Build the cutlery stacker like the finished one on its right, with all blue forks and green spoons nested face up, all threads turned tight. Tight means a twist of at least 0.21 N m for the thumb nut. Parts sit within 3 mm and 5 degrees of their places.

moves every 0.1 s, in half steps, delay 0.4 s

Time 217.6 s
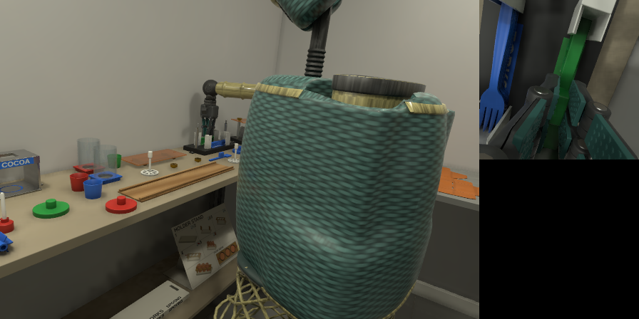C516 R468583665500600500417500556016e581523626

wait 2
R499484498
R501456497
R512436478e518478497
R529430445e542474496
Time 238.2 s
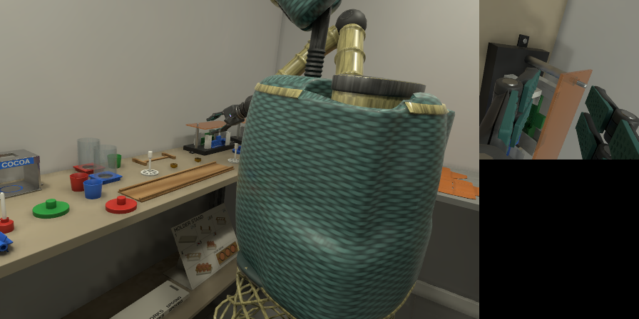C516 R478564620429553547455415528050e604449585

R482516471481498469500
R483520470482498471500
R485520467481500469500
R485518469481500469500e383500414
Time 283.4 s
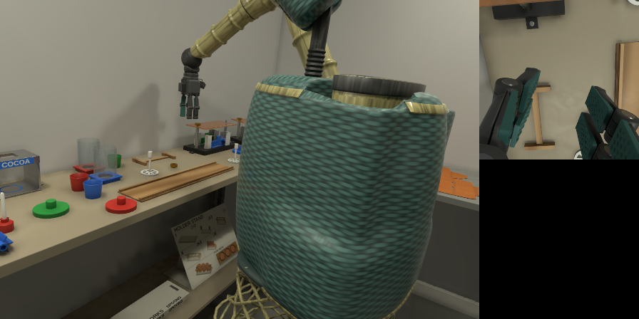C516 R450551600500600501565501424050e535432541

R489550442498402501500e507530560
R490556444498402501500e499536561
R488562444498404501500e490542560
R490566448498408501500e483546559
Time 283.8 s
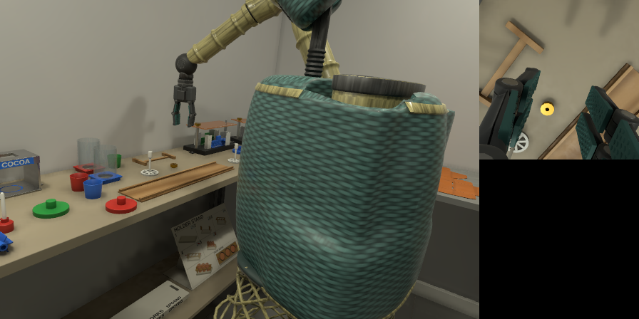C516 R447559585501600501599500489050e541434552

R493570455498416501500e476548553
R495564465498444501500e473538535
R496552474498472501500e472528516
R498528486500490500500e483514505
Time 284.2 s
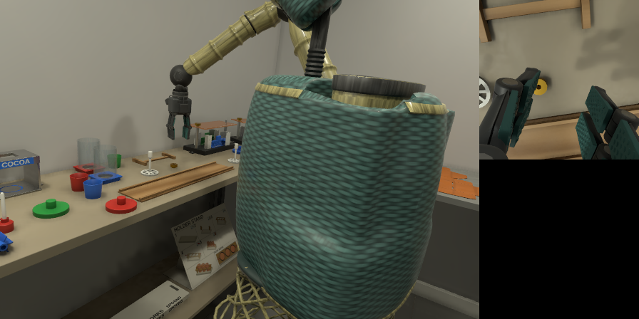C516 R444571573500600500581499559050e540441564

R500508494
hold
hold
R500524500500500500492
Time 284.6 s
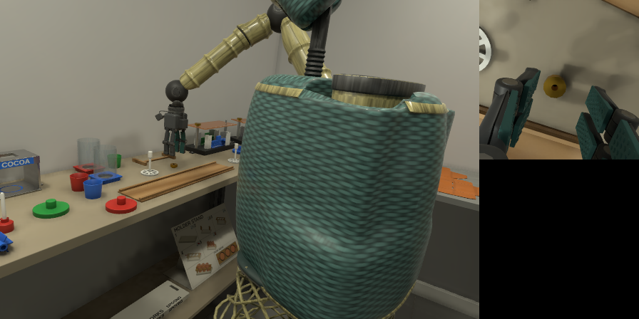C516 R443585565500600500547500588050e534450572

R500548500
R499554498
R499544498
R501524497
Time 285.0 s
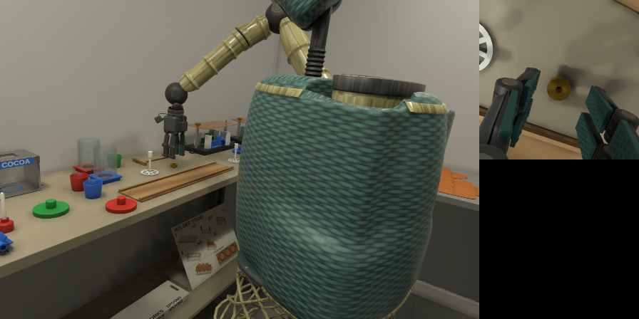C516 R443586564500600500546500589050e534450572

R502508499
hold
hold
hold
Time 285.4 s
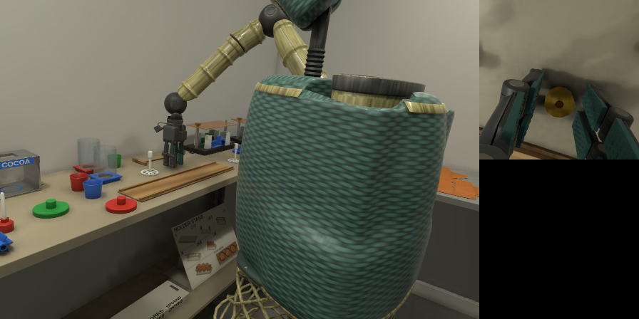C516 R443596564500600500546500589042e528454572

hold
R500500500500500500460
R500500500500500500460
R500500500500500500464
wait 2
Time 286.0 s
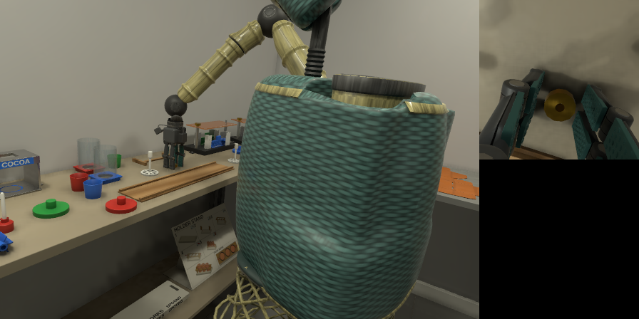C516 R443597564500600500546500589042e527454572

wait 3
R501484502
R502456504e530486505
R510432520500492500500
R521416546500478500500
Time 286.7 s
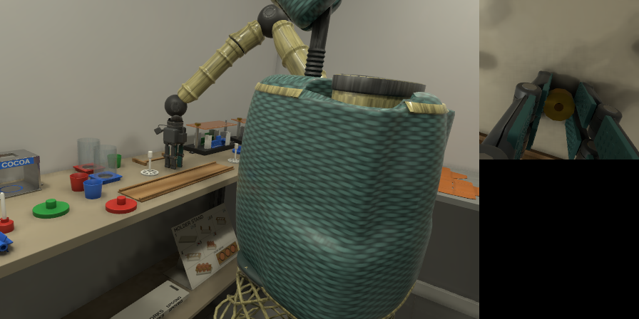C516 R443597564500600500546500589027e527454572

R530414568498460501500
R536420578497444499500
R539428586499430498500e600528571
R540434592500424500500e598538570
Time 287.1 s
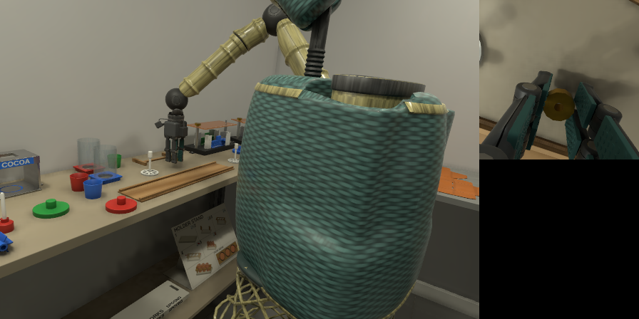C516 R444589566500600500544500590027e533452573

R542442597500418500500e594542565
R545450598500416500500e584546558
R545456598500414500500e578550554
R543462599500414500500e571552547
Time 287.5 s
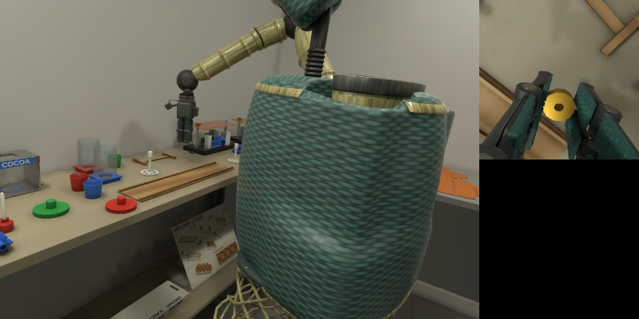C516 R451571582500600500506500600027e555453586

R545468600502416499500e562552542
R545472600502416499500e558550537
R545476600500414500500e552548533
R543482601500416500500e544548529
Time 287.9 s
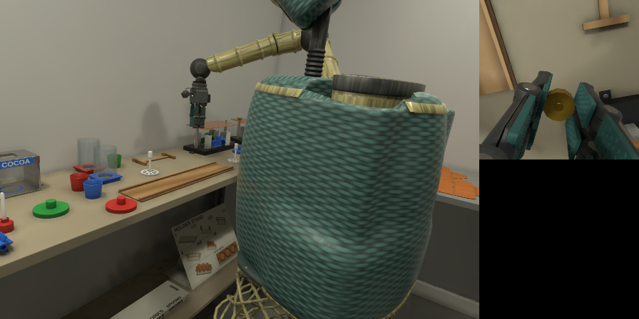C516 R461559604500600499446501584027e575463599

R544488603500418500500e539548527
R544492603500418500500e535546522
R546496602501420502500e530542520
R548500606503422501500e525542518
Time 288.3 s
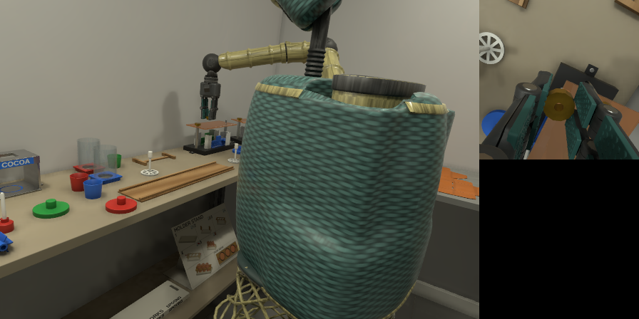C516 R472553626500600499406500535027e588474608

R548506606502428499500e518540517
R546516602502434499500e511540517
R542520597502446499500e509538516
R533522575500468500500e503528512
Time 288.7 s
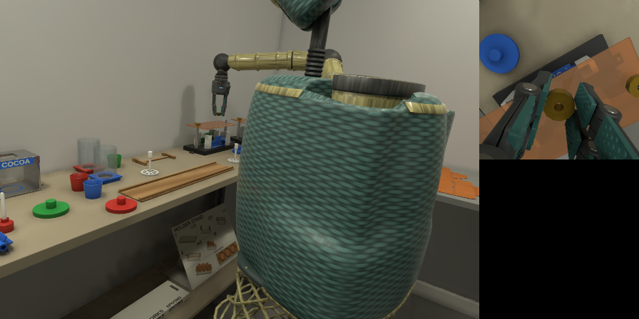C516 R482551649500600499403500475027e596485613

R521518552502486499500
R510508524
hold
R498498496
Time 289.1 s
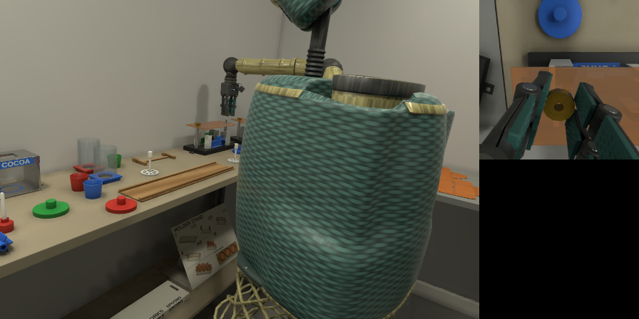C516 R493554671501600499426500433027e599494617

hold
R497500499
hold
R497498497
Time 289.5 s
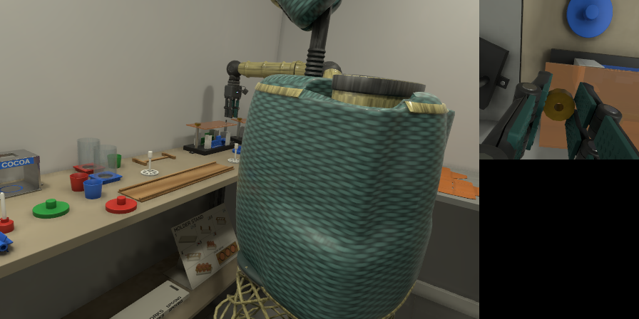C516 R496557678501600500430501428027e599496618

R496498495
hold
R499498498
hold
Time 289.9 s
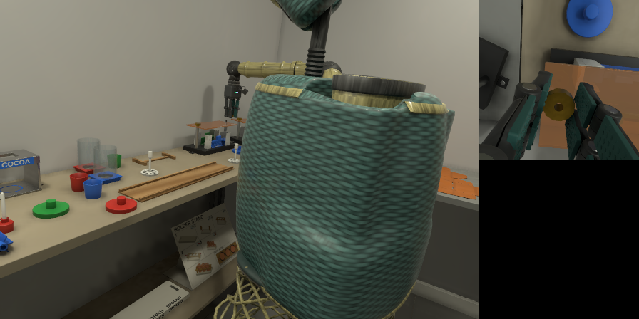C516 R496557678501600500430501428027e599496618

hold
R490502506500496500500
R478508520499488503500
R471512525500488500500
R477514518500490500500
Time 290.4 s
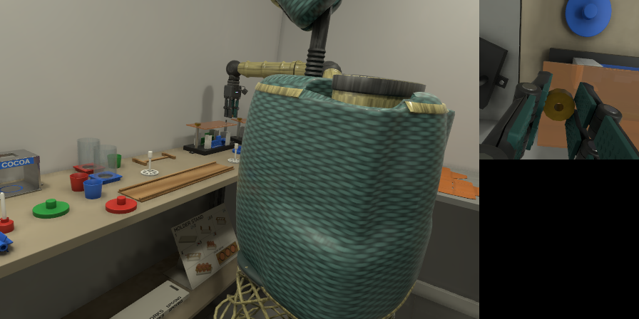C516 R495557678501600500430501428027e599495618

R487512510
R494514502503498501500
R499516498
R501518497
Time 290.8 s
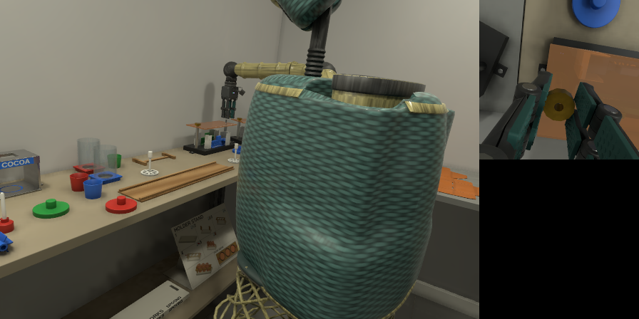C516 R491559682501600499435500424027e593497619

R500512500
hold
hold
R499502498500542500500e500502500
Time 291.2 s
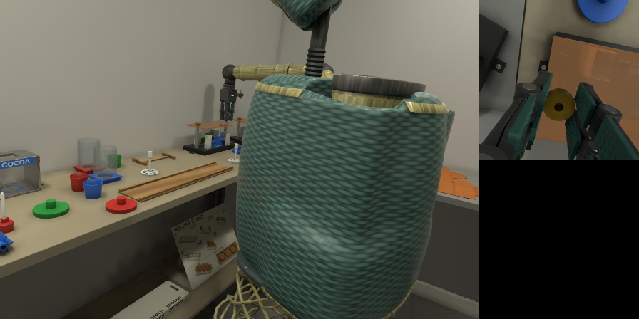C516 R490563683500600500437500423027e592498619

R499502498500586500500
R501502497500604500500
R499502498500606500500e493482494
R501502497499606498500
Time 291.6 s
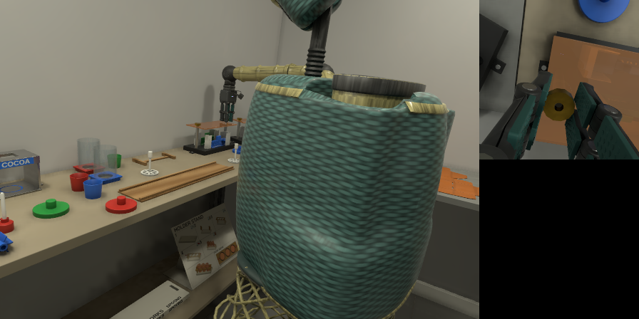C516 R490563683500600500434500425027e592498619

R502502499500604500500e493482494
R502502499500604500500
R502502499499606498500e491484493
R502502499499606498500
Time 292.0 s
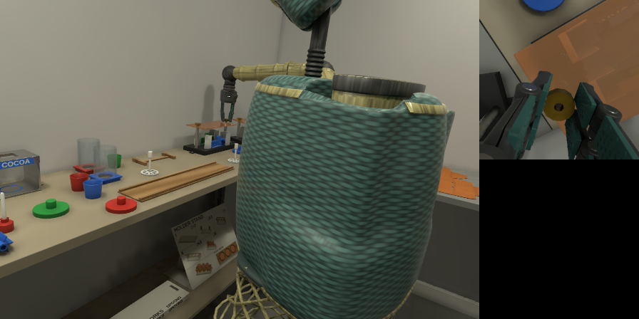C516 R490563683500600500400500491027e591496618

R502502499499604498500
R502502499499604498500e489478489
R502502499501606497500
R504502498499608498500e487476488
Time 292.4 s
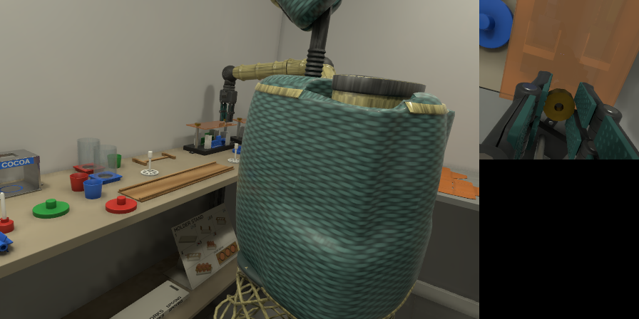C516 R490563683500600500423500564027e589491617

R504502498499608498500
R504502498499610498500e484474487
R504502498501610497500
R503502497501610497500e481472484
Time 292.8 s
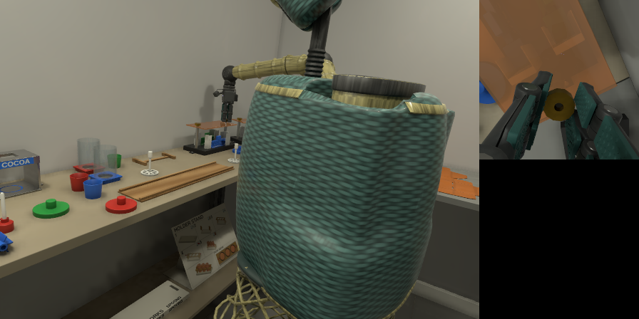C516 R490563683500600500491500600027e586486614

R503502497499608498500
R503502497499608498500e476474484
R503502497499610498500
R503502497499612498500
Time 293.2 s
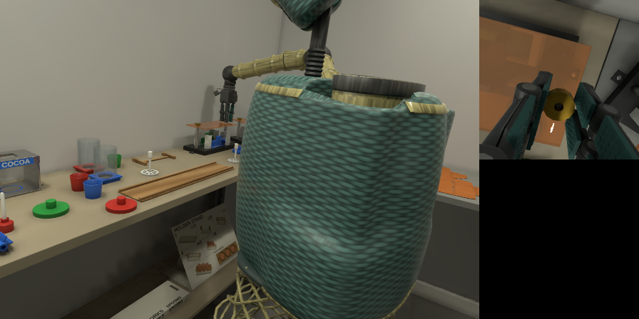C516 R490563683499600500567500575027e583480611

R503502497498612496500e465470478
R503502497498614496500
R505502496499614498500e462472477
R503502497499616498500
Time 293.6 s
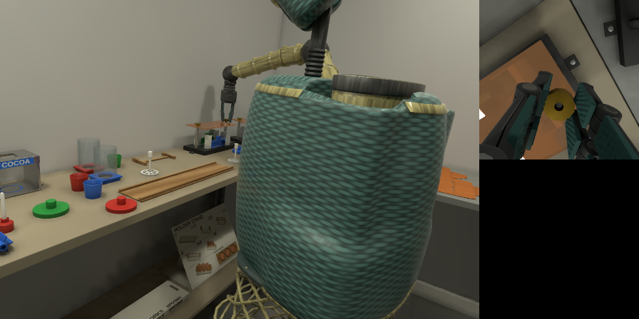C516 R490563683499600500600501502026e578474607

R503502497498618496500e454474471
R503502497498620496500
R503502497498620496500
R503502497498620496500e441478468
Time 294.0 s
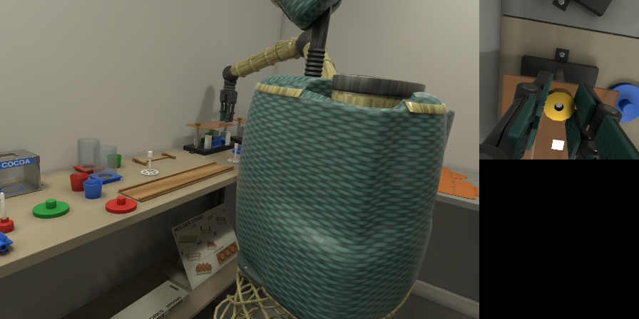C516 R490563683499600500568501427026e571468602

R503502497498620496500
R503502497499594498500e453488474
R503502497499546498500
hold
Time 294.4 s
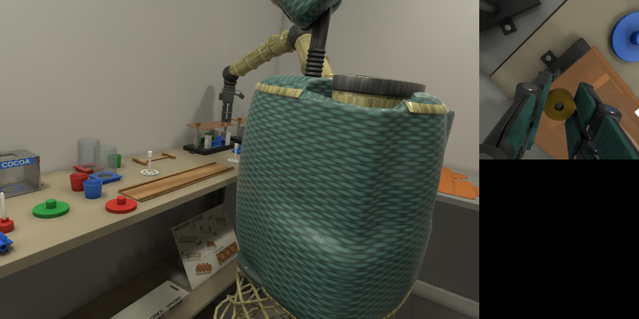C516 R490563683499600500485500401026e560462596

hold
R504502498499500498510
hold
hold
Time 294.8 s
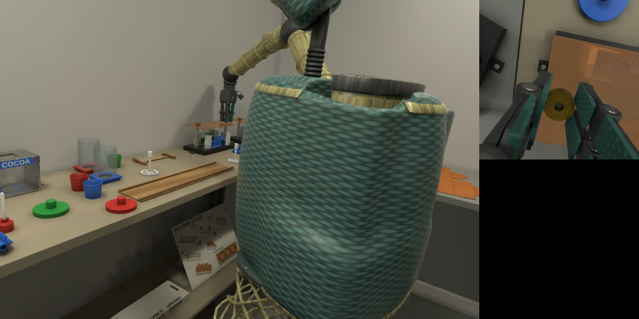C516 R490563683499600500437500423026e552459591

hold
R499498498499492498500
R499498498500450500500
R499500498500404500500e550512527
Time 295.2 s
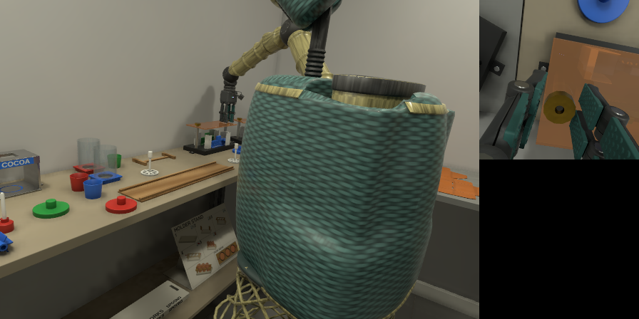C516 R490564683500600500436500423037e552459591

R502500499500384500500
R502500499498382501500
R497498499498382501500e555528534
R497498499499380503500
